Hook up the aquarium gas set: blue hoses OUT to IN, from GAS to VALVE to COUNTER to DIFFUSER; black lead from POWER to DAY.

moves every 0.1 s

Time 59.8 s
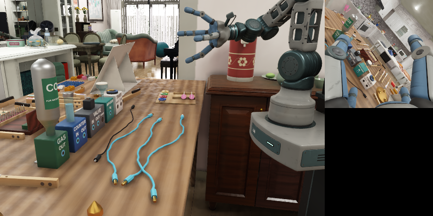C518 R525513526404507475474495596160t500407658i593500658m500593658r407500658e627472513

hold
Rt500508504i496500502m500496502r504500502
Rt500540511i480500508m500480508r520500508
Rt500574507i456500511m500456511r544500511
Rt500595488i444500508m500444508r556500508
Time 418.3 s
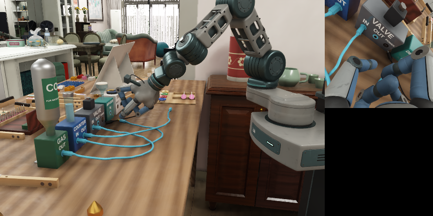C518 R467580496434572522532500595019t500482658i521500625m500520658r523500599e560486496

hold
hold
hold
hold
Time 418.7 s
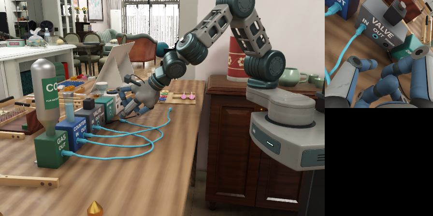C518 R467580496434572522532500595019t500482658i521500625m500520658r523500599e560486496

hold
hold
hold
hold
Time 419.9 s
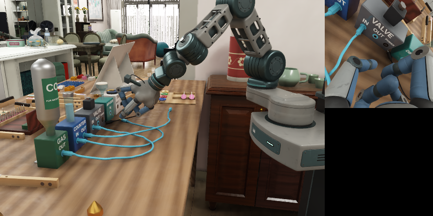C518 R467580496434572522532500595019t500482658i521500625m500520658r523500599e560486496

hold
hold
hold
hold
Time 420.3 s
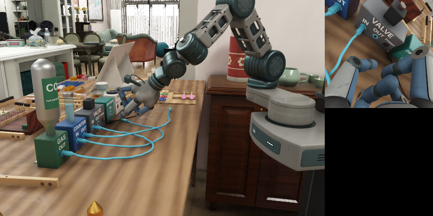C518 R467580496434572522532500595019t500482658i521500625m500520658r523500599e560486496

hold
hold
hold
hold
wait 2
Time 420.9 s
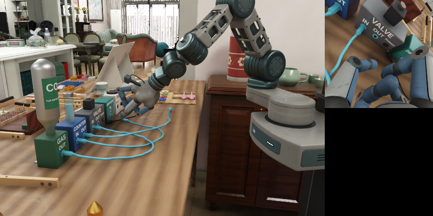C518 R467580496434572522532500595019t500482658i521500625m500520658r523500599e560486496

hold
hold
hold
hold
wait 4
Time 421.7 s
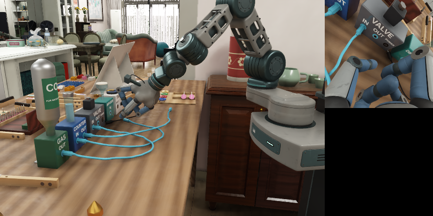C518 R467580496434572522532500595019t500482658i521500625m500520658r523500599e560486496

hold
hold
hold
hold
hold
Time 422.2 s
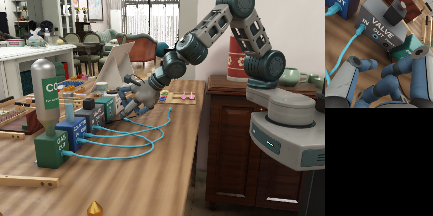C518 R467580496434572522532500595019t500482658i521500625m500520658r523500599e560486496

hold
hold
hold
hold
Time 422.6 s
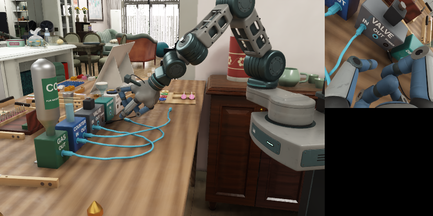C518 R467580496434572522532500595019t500482658i521500625m500520658r523500599e560486496

hold
hold
hold
hold
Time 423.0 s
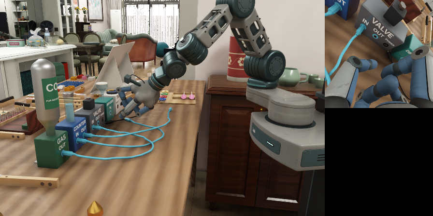C518 R467580496434572522532500595019t500482658i521500625m500520658r523500599e560486496

hold
hold
hold
hold
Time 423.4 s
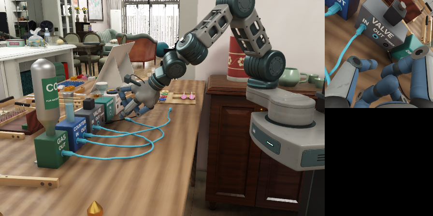C518 R467580496434572522532500595019t500482658i521500625m500520658r523500599e560486496

hold
R500500501500501500500
R501500502500502500500
R502501505500505500500
R503502508500509500500
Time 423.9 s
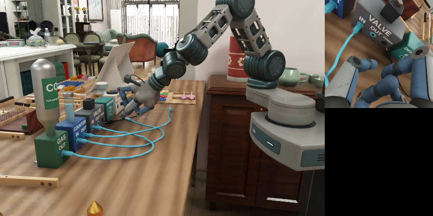C518 R468581497435572526537500593019t500482658i521500625m500520658r523500599e559486496

R503502510500513500500
R504503513500515500500
R505503515500516500500
R505502514500516500500
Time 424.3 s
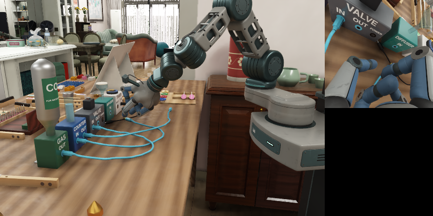C518 R470582503442572539556501583019t500482658i521500625m500520658r523500599e556488493

R504502512501514500500
R503502510501511500500
R502501506500507500500
R501501504500504500500
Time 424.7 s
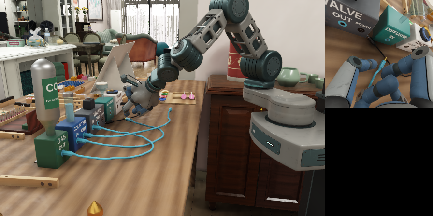C518 R471582507448572547567500574019t500482658i521500625m500520658r523500599e553490491

hold
R500500500
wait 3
R500501501
R500502503
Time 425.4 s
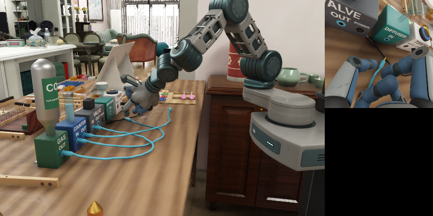C518 R471582507448572547567500574019t500482658i521500625m500520658r523500599e553490491

R499505507500499500500e501506504
R498507511e500506506
R498510514500498500500
R497512514500498500500
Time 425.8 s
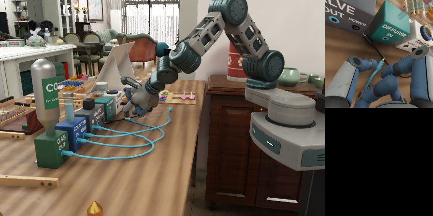C518 R471585511448572546566500575019t500482658i521500625m500520658r523500599e553492493

R497513512
R497512508500499500500
R497509505
R498506502
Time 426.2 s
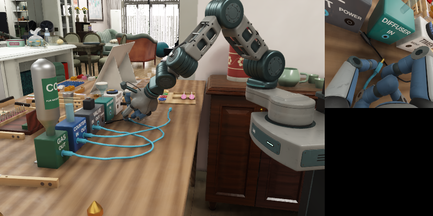C518 R469590515447571546565500576019t500482658i521500625m500520658r523500599e550494494

R500504501
R500502500
hold
hold
R500500499t500504500m500494500
